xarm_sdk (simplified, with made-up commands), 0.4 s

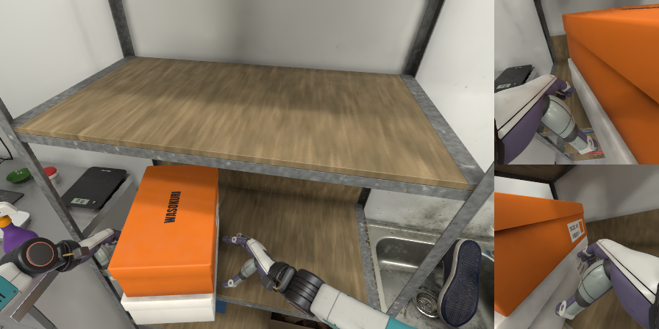R 512 22 92, 14 84 -52, 97 -1 23, 93, tips 15 -10 122, 21 104 119, 4 105 123, -13 106 120, -28 101 98. L 533 276 96, -2 -52 -85, -100 2 1, 93, tips 15 10 122, 21 -104 119, 4 -105 123, -12 -106 119, -28 -102 98. Camera 113 -5 720, 78 -5 -62, -6 -100 0
right.set_servo_cartesian([512.0, 22.0, 91.6, 155.8, -55.0, 109.4])
right.set_gripper_position(850)
right.move_thumb(15.0, -9.7, 121.7)
right.move_index(21.2, 103.6, 119.0)
right.move_middle(4.4, 105.3, 123.1)
right.move_ring(-12.7, 105.6, 119.6)
right.move_little(-28.4, 101.4, 98.5)
left.set_servo_cartesian([532.6, 276.2, 95.9, 179.2, -31.6, -90.6])
left.set_gripper_position(850)
left.move_thumb(15.0, 10.3, 122.1)
left.move_index(21.3, -103.8, 118.9)
left.move_middle(3.9, -105.3, 122.8)
left.move_ring(-12.5, -105.7, 119.3)
left.move_little(-28.2, -101.8, 98.3)

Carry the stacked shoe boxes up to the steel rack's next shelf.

right.set_servo_cartesian([531.0, 31.0, 49.3, 151.3, -43.7, 109.7])
right.move_thumb(14.9, -9.8, 121.7)
right.move_index(21.1, 103.7, 119.7)
right.move_middle(4.6, 105.3, 122.6)
right.move_ring(-12.7, 105.5, 119.6)
right.move_little(-28.4, 101.8, 98.8)
left.set_servo_cartesian([536.6, 267.3, 57.3, 183.0, -34.2, -92.7])
left.move_thumb(15.5, 9.5, 121.8)
left.move_index(21.3, -103.7, 118.6)
left.move_middle(4.0, -104.9, 122.9)
left.move_ring(-12.6, -105.6, 119.4)
left.move_little(-28.4, -101.5, 98.4)
